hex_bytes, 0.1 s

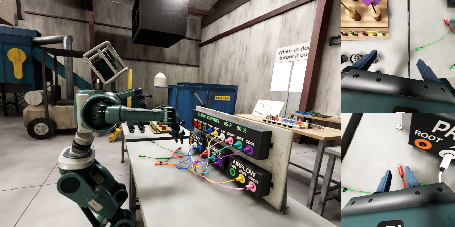R 87 407 1196, 28 86 42, 83 0 -55, 38. L -199 246 1446, 37 93 4, 10 0 -99, 110. Base. Camera 469, 1 16 99, 100 -5 0

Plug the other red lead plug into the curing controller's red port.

7CC81786080380D7E9A74800800800800800800000800800800
